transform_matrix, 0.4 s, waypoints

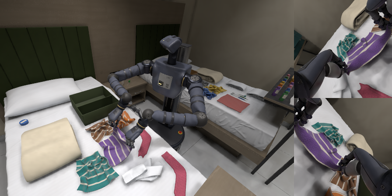R 599 -90 702, 3 -9 -100, 100 -5 4, 0, tips 15 38 125, 22 53 126, 5 52 126, -12 47 122, -28 49 110. L 642 105 709, 7 9 -99, -92 39 -3, 0, tips 16 -39 125, 22 -51 126, 4 -48 126, -13 -47 122, -27 -49 110. Base. Camera 1055 478 1437, -68 -47 -56, -60 79 7
right matrix: 0.049 0.998 0.031 0.599 0.995 -0.046 -0.092 -0.090 -0.090 0.035 -0.995 0.702; gripper: 0.000; thumb: 0.015 0.038 0.125; index: 0.022 0.053 0.126; middle: 0.005 0.052 0.126; ring: -0.012 0.047 0.122; little: -0.028 0.049 0.110
left matrix: -0.386 -0.920 0.073 0.642 -0.916 0.391 0.086 0.105 -0.107 -0.034 -0.994 0.709; gripper: 0.000; thumb: 0.016 -0.039 0.125; index: 0.022 -0.051 0.126; middle: 0.004 -0.048 0.126; ring: -0.013 -0.047 0.122; little: -0.027 -0.049 0.110
base: 0.000 0.000 0.000

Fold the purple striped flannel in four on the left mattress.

right matrix: 0.052 0.997 0.059 0.616 0.993 -0.045 -0.105 -0.098 -0.102 0.064 -0.993 0.745; thumb: 0.021 0.083 0.100; index: 0.018 0.026 0.113; middle: 0.005 0.041 0.119; ring: -0.012 0.048 0.122
left matrix: -0.372 -0.922 0.107 0.662 -0.922 0.380 0.077 0.104 -0.112 -0.070 -0.991 0.746; thumb: 0.021 -0.082 0.100; index: 0.018 -0.026 0.113; middle: 0.005 -0.036 0.119
